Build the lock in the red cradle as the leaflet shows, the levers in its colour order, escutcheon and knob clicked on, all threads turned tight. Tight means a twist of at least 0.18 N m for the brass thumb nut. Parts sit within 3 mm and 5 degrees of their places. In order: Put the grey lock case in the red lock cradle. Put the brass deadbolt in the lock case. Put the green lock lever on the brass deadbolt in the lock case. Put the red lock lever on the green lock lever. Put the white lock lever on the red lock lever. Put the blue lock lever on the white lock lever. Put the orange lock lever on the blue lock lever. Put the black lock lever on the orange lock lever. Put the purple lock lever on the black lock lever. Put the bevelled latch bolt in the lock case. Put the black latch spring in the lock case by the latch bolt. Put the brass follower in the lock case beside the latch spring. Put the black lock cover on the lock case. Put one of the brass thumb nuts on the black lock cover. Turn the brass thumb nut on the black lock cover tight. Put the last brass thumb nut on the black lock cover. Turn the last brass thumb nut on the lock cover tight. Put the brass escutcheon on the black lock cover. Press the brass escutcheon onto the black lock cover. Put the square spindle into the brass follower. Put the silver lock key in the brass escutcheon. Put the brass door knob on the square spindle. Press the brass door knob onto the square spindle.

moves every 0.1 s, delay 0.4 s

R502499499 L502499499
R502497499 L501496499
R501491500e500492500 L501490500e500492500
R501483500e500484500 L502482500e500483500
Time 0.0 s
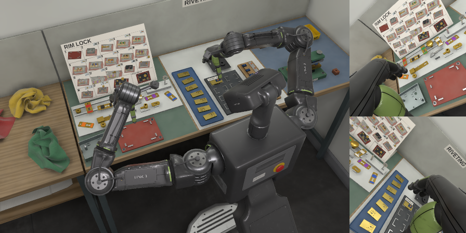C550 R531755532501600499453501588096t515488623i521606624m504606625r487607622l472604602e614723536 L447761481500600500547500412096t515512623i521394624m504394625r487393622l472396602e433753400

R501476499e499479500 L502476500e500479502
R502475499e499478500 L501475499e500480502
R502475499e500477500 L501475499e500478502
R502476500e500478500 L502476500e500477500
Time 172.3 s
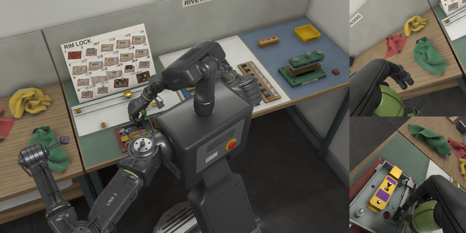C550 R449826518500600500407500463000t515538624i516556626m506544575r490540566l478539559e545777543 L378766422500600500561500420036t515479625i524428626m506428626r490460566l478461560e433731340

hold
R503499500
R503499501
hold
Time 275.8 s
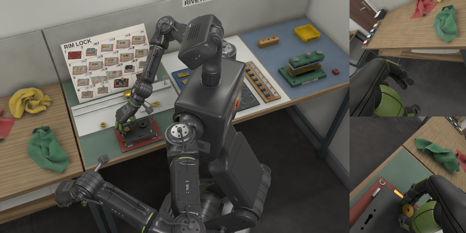C550 R437823506501600500404501472016t516534623i524562625m507568625r490540563l479539556e485745581 L413766388500600500592500461036t515479625i524428626m506428626r490460566l478461560e501731345

R501499503501550500500r500501497l500501498e479517462
R501499503501550500500
R502499503501549500500t499517494m499493497l500501498e485515462
R502499502501547500500e482498465
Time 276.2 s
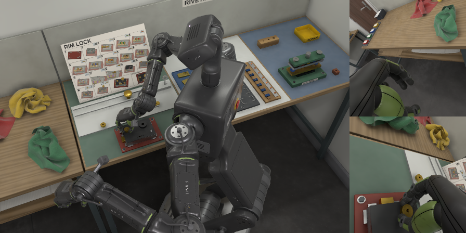C550 R437824505500600499406501535015t517533623i524561625m506566624r490540560l479540554e481755572 L412766387500600500592500461036t515479625i524428626m506428626r490460566l478461560e501731345

R503499502501531499500t498517494i498491497r500501499e486491477
R503499502501512499500
hold
Rt498517494r499502499
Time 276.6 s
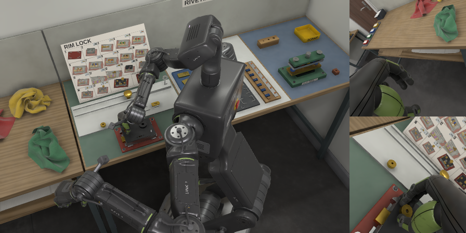C550 R436824506500600499463501593015t517533624i524561625m506565624r490541557l478541552e472762553 L412766388500600500592500461036t515479625i524428626m506428626r490460566l478461560e501731345

Rt498514495i498493497m500495498r499501499
Rt499505498i499497499m500498499r499500500
Rt500499500i500501500m500501500r501499500
R503498502t500497500i500503500m500503500
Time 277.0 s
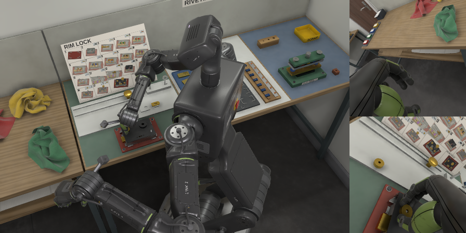C550 R436823506500600499473501596015t517533624i524561625m506565624r490541557l478542551e471761551 L412766388500600500592500461036t515479625i524428626m506428626r490460566l478461560e502731345

R503497501500497500500t499496500i500505500m500505500r501500500
R502497500500479500500t498494500i500509500m500505501r500499504l500500502
R501498499500457500500t497493500m500502501l500499503e503478523
R502499500500447500500t498495500i500504500m500501501r499499507l501497504
R502499501500446500500t499498500i499501500l501498505e512472535
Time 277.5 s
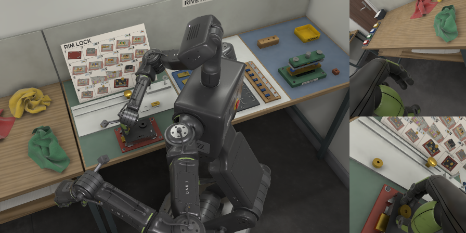C550 R437823506501600500472500596021t518529624i524563625m506567624r491542556l478542551e471761551 L413766388500600500592500461036t515479625i524428626m506428626r490460566l478461560e502731345

R502499500500446500500r500500504l500500503
R502499500499445500500r500500502l500500503e519471534
R503499500499445500500r500500502
R502498501499446500500t499504500i500496500m500495500l501499502e517469523
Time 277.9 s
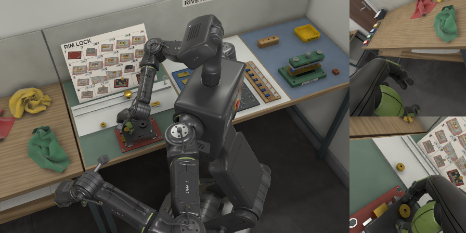C550 R437823506500600500415500553033t515522624i524571625m506570625r490540563l479539556e474750565 L412766388500600500592500461036t515479625i524428626m506428626r490460566l478461560e501731345

R501499501499448499500
R501499501499450499500i500496500m500495500l500500501
R500498501499466500500t500503500i500496500m500501499e494470491
R501499500499486501500t500503500i500501500m500501499
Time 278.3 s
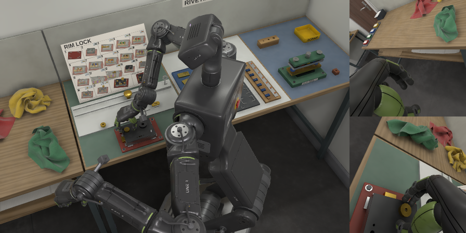C550 R437823506500600501404500473032t515523624i523570625m506570625r490540565l479539559e482737578 L413766388500600500592500461036t515479625i524428626m506428626r490460566l478461560e501731345

hold
Rt500503500
R501499500500513500500t500503500m500501500
R500500499500531500500t500503500e510538513 Le500499500
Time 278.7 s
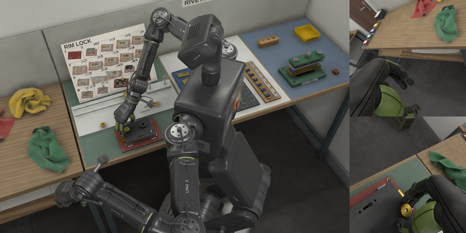C550 R437823506500600500429500429025t515527624i524566625m506568625r490540566l479539559e481726577 L412766387500600500592500461036t515479625i524428626m506428626r490460566l478461560e502730345

R501500500500544500500t500503500
R500499500500550501500e495538492
R499498500500552501500t500502500
R499498499500553501500i500499500m500499500e480530469
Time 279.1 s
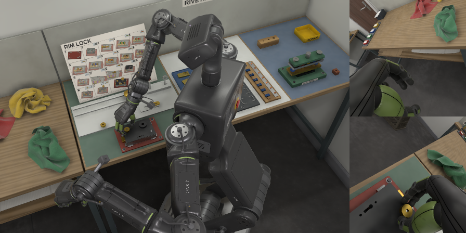C550 R437823506501600500420501440024t515530624i524569625m506570625r490540566l479539560e482729578 L413766388500600500592500461036t515479625i524428626m506428626r490460566l478461560e502730345

R499499499501554500500t501509497i499495499m500495499r500500498l500500498
R499499499501554500500t503517494i499491498m500491497r500500497l501500497e479525460
R499499500501553501500t504520493i499491498m500491497e481520459
R498499500501553501500t504520493i499491498r500500497l501501497
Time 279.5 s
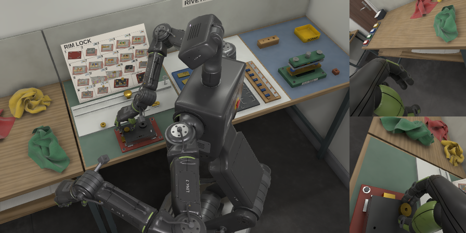C550 R437823506500600499402501521023t514532624i524569625m506570625r490540566l479539560e480750573 L413766388500600500592500461036t515479625i524428626m506428626r490460566l478461560e502730345

R498499501501545500500r500500497e489513467
R499499501500525500500l501501498
Rr500500497l500500498
Rl500500498
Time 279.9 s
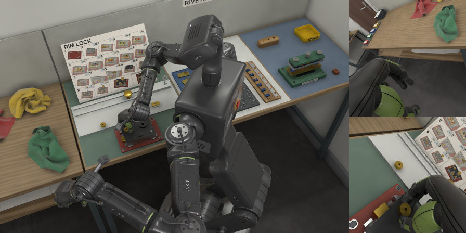C550 R437823506500600500447501585017t513533624i523566625m506565624r490540563l479539556e473761556 L413766387500600500592500461036t515479625i524428626m506428626r490460566l478461560e502730345

hold
Rt503512496i499495498m500497499
R499499502501500500500t500502500i500499500m500499500r500500501l500500501
R499498502t500498500i500502500m500502500
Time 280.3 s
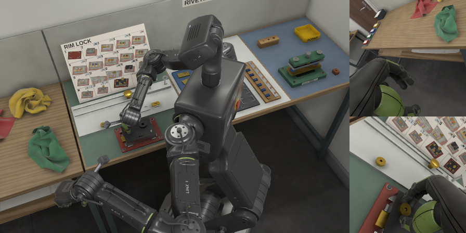C550 R437823506500600499467501595017t512533624i523566625m506565624r490540560l479540554e472761552 L413766388500600500592500461036t515479625i524428626m506428626r490460566l478461560e502730345

R499497501t500497500i500504500m500504500
R500497501500492500500t500497499i500505500m500505500
R501498501500473500500i500502500m500502500
R502499501499457500500m500499500e505478526
